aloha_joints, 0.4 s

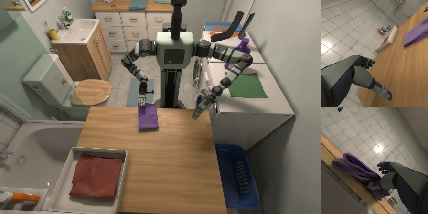R joints 149 134 -41 123 -55 -6 -159, 365 -226 841, 81 4 -58, 58 2 81, 66, tips 15 26 106, 19 105 96, 3 106 103, -12 101 99. L joints 94 69 70 120 11 8 -94, 506 159 960, 32 -30 -90, -65 63 -43, 81, tips 12 10 103, 18 -89 104, 3 -89 106, -10 -90 102. Torso joints 741. Base. Camera 1072 -71 1821, -58 -2 -81, -3 100 0
[1.635, 1.212, 1.218, 2.089, 0.198, 0.141, -1.646, 1.00, 0.012, 0.010, 0.103, 0.018, -0.089, 0.104, 0.003, -0.089, 0.106, -0.010, -0.090, 0.102, 2.608, 2.342, -0.717, 2.148, -0.965, -0.111, -2.778, 0.82, 0.015, 0.026, 0.106, 0.019, 0.105, 0.096, 0.003, 0.106, 0.103, -0.012, 0.101, 0.099, 0.741, 0.000, 0.000, 0.000]

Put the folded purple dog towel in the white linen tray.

[1.635, 1.213, 1.218, 2.090, 0.198, 0.141, -1.646, 1.00, 0.012, 0.011, 0.104, 0.018, -0.089, 0.104, 0.003, -0.090, 0.106, -0.010, -0.090, 0.102, 2.609, 2.344, -0.717, 2.146, -0.965, -0.113, -2.777, 0.47, 0.016, 0.025, 0.106, 0.018, 0.074, 0.106, 0.002, 0.073, 0.110, -0.011, 0.070, 0.106, 0.741, 0.000, 0.000, 0.000]
